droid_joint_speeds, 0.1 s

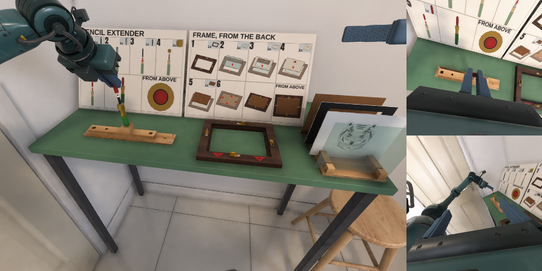R joints 53 32 4 110 -66 84 -7, 402 -157 342, 10 99 -7, 98 -11 -18, 110. L joints 98 60 -77 99 -107 80 39, 573 318 184, 61 0 -79, 1 -100 0, 10. Torso joints 246. Base. Camera 115 12 387, 78 11 -61, 14 -99 0

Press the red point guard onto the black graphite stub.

[0.00, 0.00, 0.00, -0.01, 0.00, 0.00, 0.00, 0.00, -0.07, 0.01, -0.02, 0.02, -0.05, -0.07, 0.03, 1.00, 0.000, 0.000, 0.000, 0.00]
